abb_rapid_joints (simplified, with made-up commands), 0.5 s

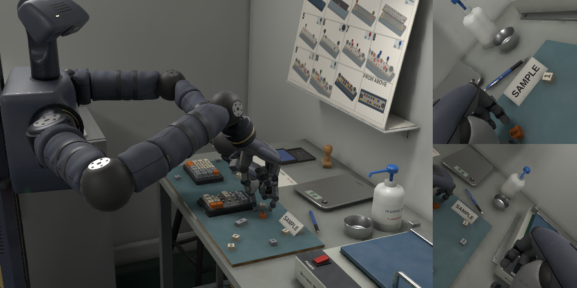R joints 105 75 -89 110 86 -73 24, 506 -344 223, -8 -2 -100, 97 21 -9, 12, tips 15 28 124, 15 66 126, 6 43 74, -10 40 66, -21 39 60. L joints 90 0 -107 74 56 -61 78, 603 -113 41, 2 0 -100, -98 19 -2, 11, tips 16 -28 125, 15 -65 125, 6 -43 74, -10 -40 66, -21 -39 59. Torso joints 576. Base. Camera 143 -1485 793, 21 91 -36, 97 -23 1
T_ROB_R: MoveAbsJ [105.3,75.4,-89.4,110.5,86.4,-73.5,24.3], v10, fine, tool0;
T_ROB_R: g_MoveTo 11.5;
T_ROB_R: Set_thumb [15.4,28.0,124.4];
T_ROB_R: Set_index [14.8,65.7,125.6];
T_ROB_R: Set_middle [6.2,43.4,74.3];
T_ROB_R: Set_ring [-9.7,40.4,66.4];
T_ROB_R: Set_little [-20.9,39.4,59.9];
T_ROB_L: MoveAbsJ [90.0,-0.5,-106.9,74.4,55.8,-61.0,78.5], v10, fine, tool0;
T_ROB_L: g_MoveTo 11.0;
T_ROB_L: Set_thumb [15.6,-28.1,124.6];
T_ROB_L: Set_index [14.9,-65.0,125.4];
T_ROB_L: Set_middle [6.5,-43.3,74.4];
T_ROB_L: Set_ring [-9.5,-40.0,66.4];
T_ROB_L: Set_little [-21.3,-39.1,59.1];
Set_torso [575.7];
Set_base [0.0,0.0,0.0];

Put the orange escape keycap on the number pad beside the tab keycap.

T_ROB_R: g_MoveTo 10.8;
T_ROB_R: Set_thumb [15.3,28.3,124.5];
T_ROB_R: Set_index [14.5,65.5,125.5];
T_ROB_R: Set_middle [6.1,43.5,74.6];
T_ROB_R: Set_ring [-9.8,40.4,66.6];
T_ROB_R: Set_little [-20.7,39.4,60.0];
T_ROB_L: MoveAbsJ [88.4,-0.6,-107.6,73.7,54.1,-59.8,78.8], v40, fine, tool0;
T_ROB_L: g_MoveTo 3.9;
T_ROB_L: Set_thumb [14.6,-33.1,124.6];
T_ROB_L: Set_index [15.9,-60.0,125.4];
T_ROB_L: Set_middle [5.6,-43.4,74.1];
T_ROB_L: Set_ring [-9.6,-40.8,65.8];
T_ROB_L: Set_little [-21.0,-39.1,59.3];
